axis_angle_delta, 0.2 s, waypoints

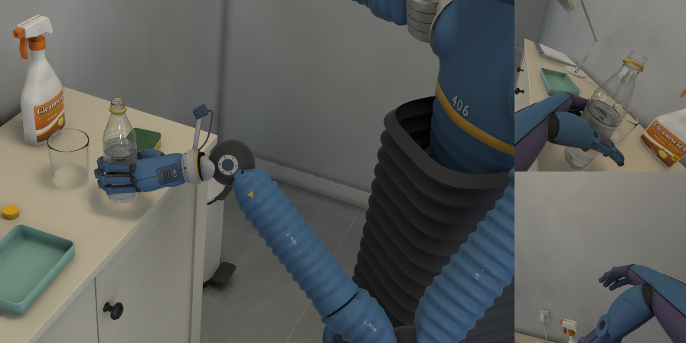R 592 -375 495, 79 36 -49, 57 -73 38, 116, tips 15 -27 139, 23 111 142, 6 111 142, -11 111 137. L 794 -132 70, 43 -85 -31, -89 -45 0, 54, tips 15 -5 146, 23 -72 141, 6 -76 142, -10 -83 137. Camera 1052 1089 953, -34 -74 -59, -93 36 8

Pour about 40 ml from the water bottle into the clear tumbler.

right position: 0.0 0.1 0.0; rotation: -0.73 -0.68 -0.03 0.1
left position: 0.2 0.2 1.4; rotation: -0.07 1.00 0.06 0.1; gripper: 3.8; thumb: 0.0 -1.8 0.1; index: -0.2 1.7 -0.5; middle: 0.0 0.9 -0.3; ring: 0.0 0.5 -0.1
